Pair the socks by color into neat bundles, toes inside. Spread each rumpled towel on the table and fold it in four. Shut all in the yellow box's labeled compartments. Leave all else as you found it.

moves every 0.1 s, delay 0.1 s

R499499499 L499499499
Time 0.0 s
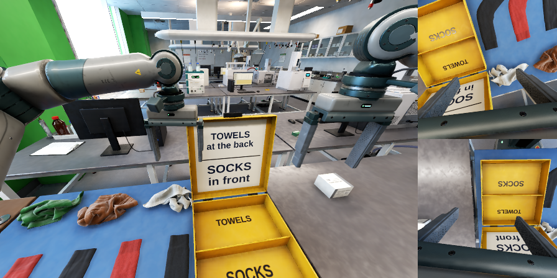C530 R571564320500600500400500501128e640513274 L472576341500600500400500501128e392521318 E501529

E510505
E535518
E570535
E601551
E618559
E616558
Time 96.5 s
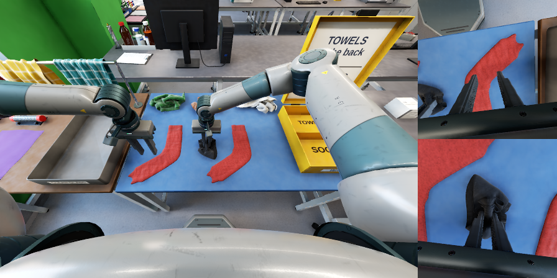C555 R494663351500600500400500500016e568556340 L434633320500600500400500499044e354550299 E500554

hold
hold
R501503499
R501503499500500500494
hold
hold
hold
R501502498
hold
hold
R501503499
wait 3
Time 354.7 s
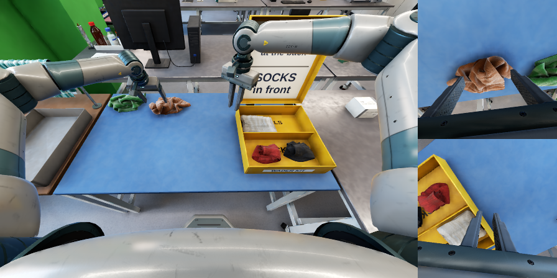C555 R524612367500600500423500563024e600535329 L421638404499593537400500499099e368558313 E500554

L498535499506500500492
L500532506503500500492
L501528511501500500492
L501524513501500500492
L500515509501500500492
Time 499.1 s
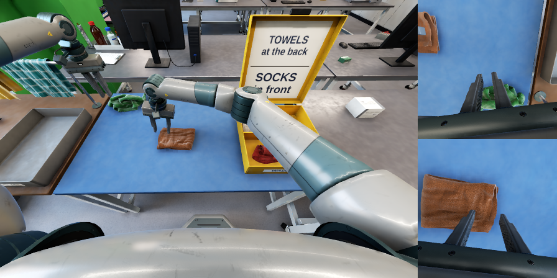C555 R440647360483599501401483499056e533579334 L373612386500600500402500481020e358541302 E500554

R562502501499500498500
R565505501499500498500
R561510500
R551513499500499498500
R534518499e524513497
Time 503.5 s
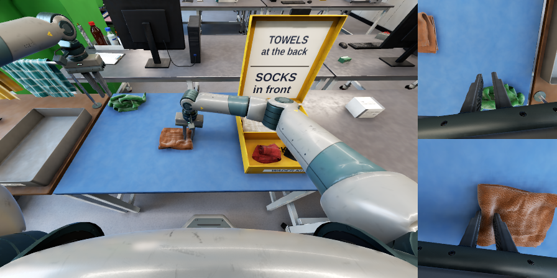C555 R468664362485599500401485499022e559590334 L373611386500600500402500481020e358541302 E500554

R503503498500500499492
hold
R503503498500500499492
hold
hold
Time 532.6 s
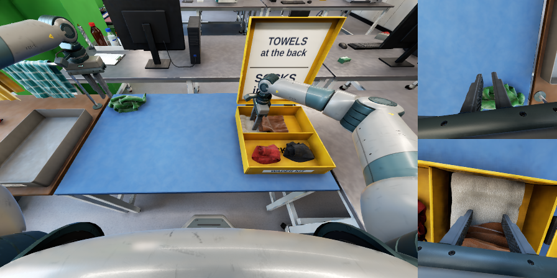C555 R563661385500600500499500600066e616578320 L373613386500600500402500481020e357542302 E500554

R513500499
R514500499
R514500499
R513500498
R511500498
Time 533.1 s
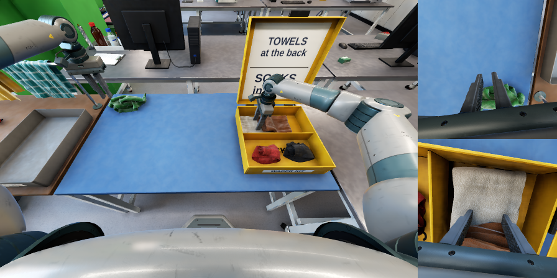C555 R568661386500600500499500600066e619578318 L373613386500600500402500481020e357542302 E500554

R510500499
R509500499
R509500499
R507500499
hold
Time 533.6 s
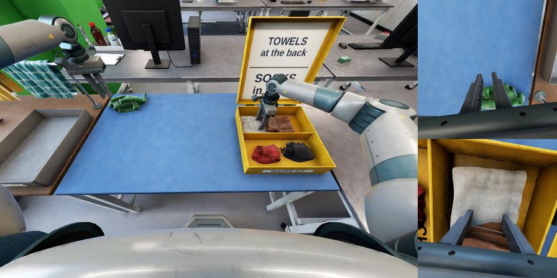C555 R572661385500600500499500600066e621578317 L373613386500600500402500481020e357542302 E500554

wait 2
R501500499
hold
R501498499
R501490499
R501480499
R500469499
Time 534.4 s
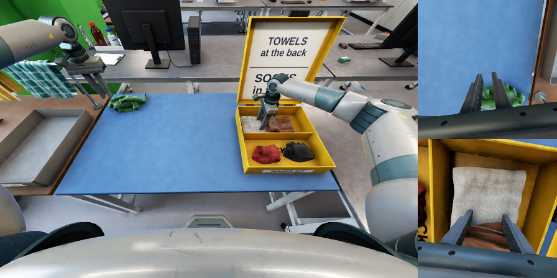C555 R572659385500600500499500600066e621577316 L373613386500600500402500481020e357542302 E500554

R499462499500499500500
R498455499500498500500
R498451498499497500500
R496447496499494500500
R494448493500492500500
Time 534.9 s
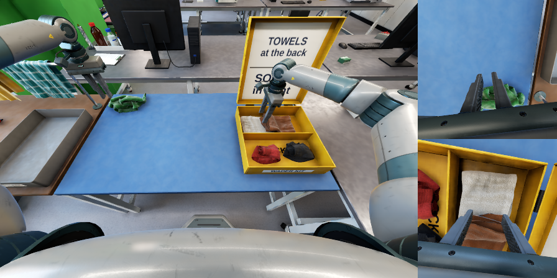C555 R571641385500600500496500600066e623568317 L373613386500600500402500481020e357542302 E500554

R492451490500491500500
R491456489500491500500
R490462489499492500500
R491469489499493500500
R494480492500495500500
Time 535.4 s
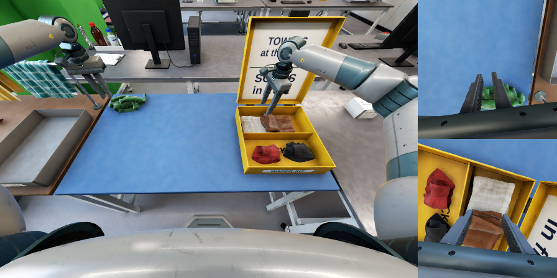C555 R568623381500600500484500599066e624560317 L373613386500600500402500481020e357542302 E500554

R497490495
hold
hold
hold
R514501500500501500500
R528503501500503500500
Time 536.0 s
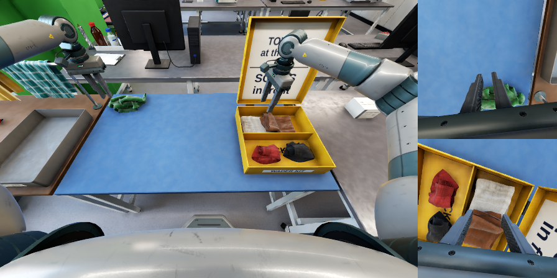C555 R567621380500600500481500598066e624559317 L373613386500600500402500481020e357542302 E500554

R541506502500504500500
R546509503500505500500
R549514503500505500500
R552520504500506500500
R552526504500506500500
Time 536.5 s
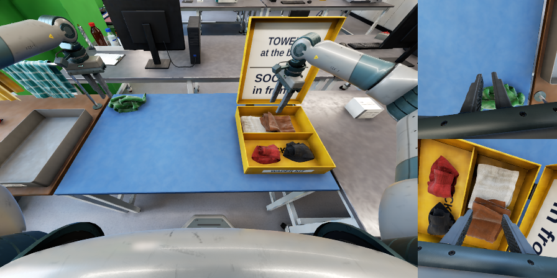C555 R583625382500600500487500599066e631561310 L373613386500600500402500481020e357542302 E500554

R552531505500507500500
R548535505501507500500
R544538505501507500500
R536541505e501514497
R530543505500503499500
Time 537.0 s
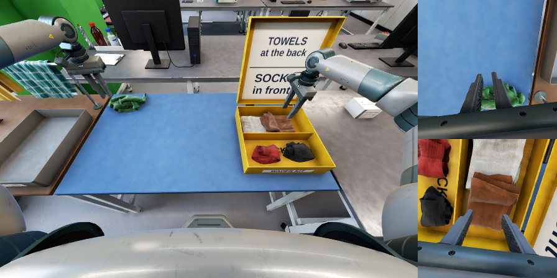C555 R604639385499600500497500600066e636567305 L373613386500600500402500481020e357542302 E500554

R520544504
R511541502
R505539500
R502533499501500500500
R500523499
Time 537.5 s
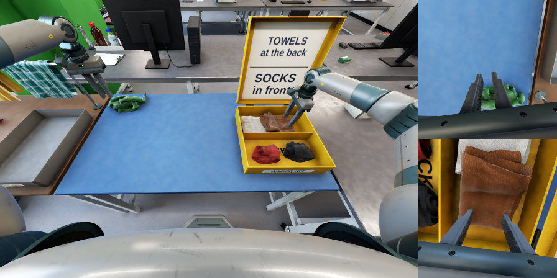C555 R610657386500600499499501600066e634574306 L373613386500600500402500481020e357542302 E500554

hold
hold
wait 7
R500500499
hold
hold
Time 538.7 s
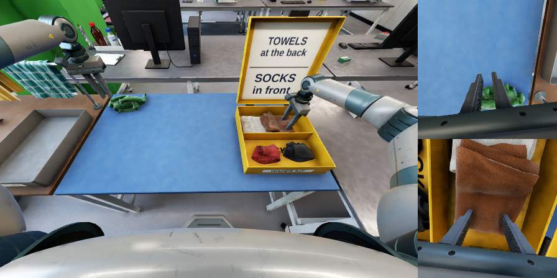C555 R611661387500600500499500600066e633575306 L373613386500600500402500481020e357542302 E500554

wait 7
R501500499
R503500499
R505499498
R507499498
R508500498
R509500499
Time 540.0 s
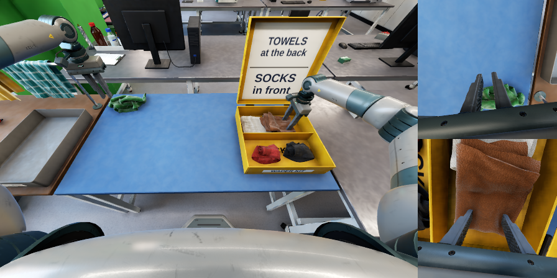C555 R612661386500600500499500600066e634575305 L373613386500600500402500481020e357542302 E500554

R509500499
R510500499
R510500499
R511500499
R510500499
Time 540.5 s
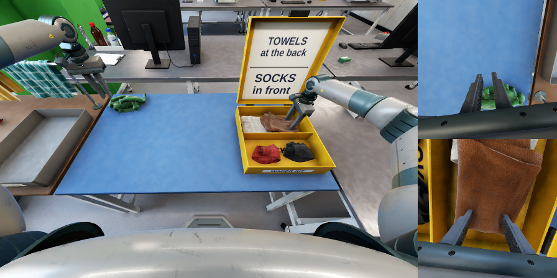C555 R616661386500600500499500600066e635575305 L373613386500600500402500481020e357542302 E500554

R509500499
R508500499
R507500499
R506500499
hold
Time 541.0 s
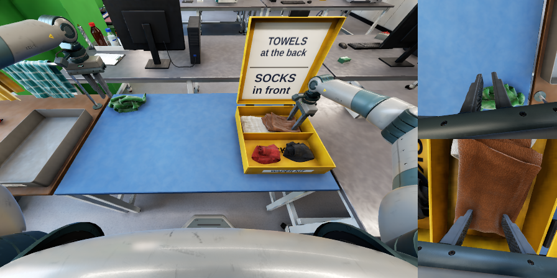C555 R619661387500600500499500600066e635575304 L373613386500600500402500481020e357542302 E500554

hold
hold
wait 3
R500487499
R500474499
R499462499501501500500
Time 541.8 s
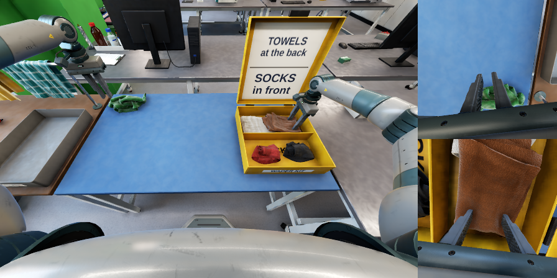C555 R620658386500600500499500600066e636574304 L373613386500600500402500481020e357542302 E500554

R498458498
R492460498
R485463498
R471468498
R459472497
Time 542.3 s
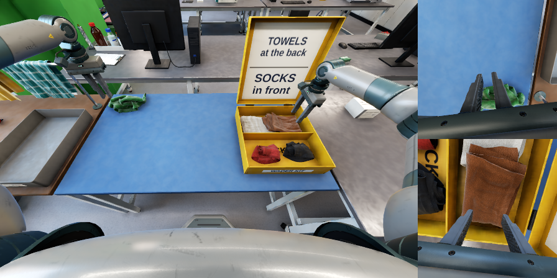C555 R616643386500600501500499600066e638567303 L373613386500600500402500481020e357542302 E500554

R448478496
R443483495
R444489495
R449493496
R466497497
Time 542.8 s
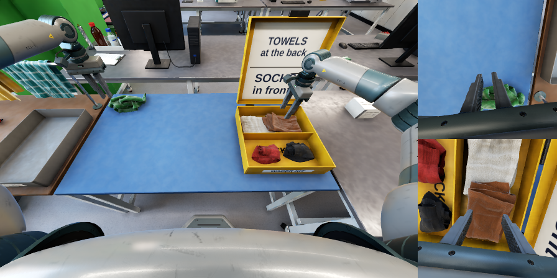C555 R594636385500600501500499600066e633566308 L373613386500600500402500481020e357542302 E500554

R482499498
hold
R499499499500500500500
R500499499
hold
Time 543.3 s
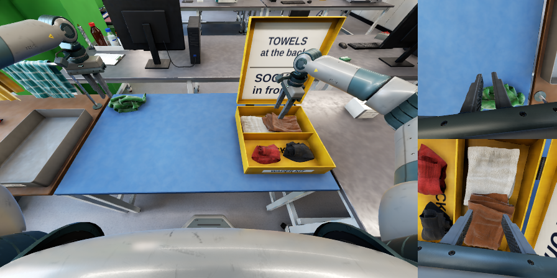C555 R589636384500600501500499600066e631566310 L373613386500600500402500481020e357542302 E500554

R494501499
R484504499
R472509500
R464515500
R462522501499499500500
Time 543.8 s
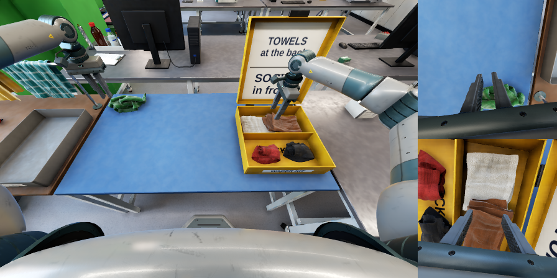C555 R582638385500600501500499600066e628567313 L373613386500600500402500481020e357542302 E500554

R465528501
R473533501
R481536501e484515509
R488537500e487517506
R493535500e489517504
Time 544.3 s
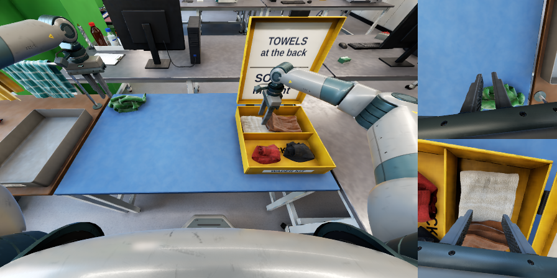C555 R571652385501600499499501600066e621574317 L373613386500600500402500481020e357542302 E500554

R496528500e491516502
Re495509501
R500506499
hold
hold
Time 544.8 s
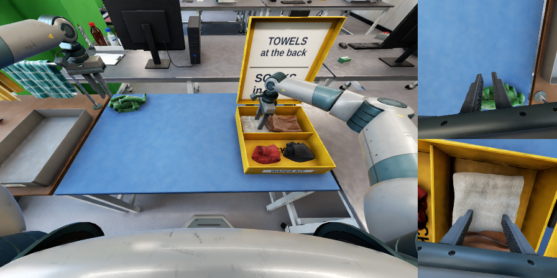C555 R570660386501600500499500600066e619578318 L373613386500600500402500481020e357542302 E500554

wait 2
R500500499
hold
R500501499
hold
R501501499
hold
R501501499
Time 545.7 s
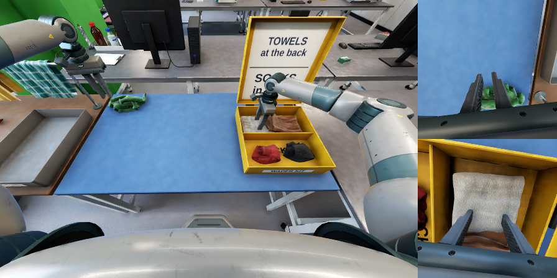C555 R569660386500600500499500600066e619578318 L373613386500600500402500481020e357542302 E500554

hold
hold
R500500499
R500501499
hold
hold
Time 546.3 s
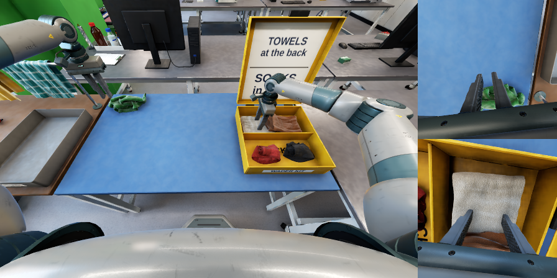C555 R569661386500600500499500600066e619578318 L373613386500600500402500481020e357542302 E500554

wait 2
R499500499
R498500499
R496500499
R495500499
R493500498
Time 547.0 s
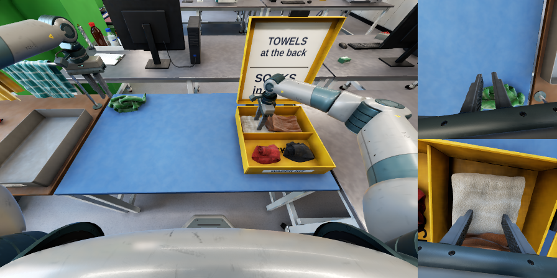C555 R568661386501600500499500600066e618578318 L373613386500600500402500481020e357542302 E500554

R493500498501500501500
R493500498
R493500499
R493500499
R493500499
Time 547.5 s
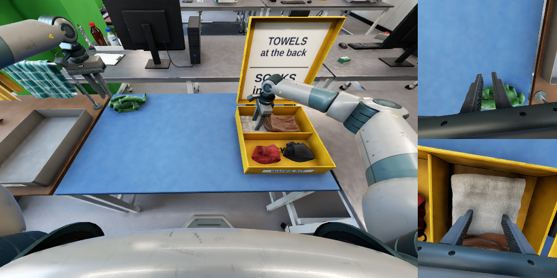C555 R565662385500600500499500600066e617579319 L373613386500600500402500481020e357542302 E500554

R494500499
R495500499
hold
hold
hold
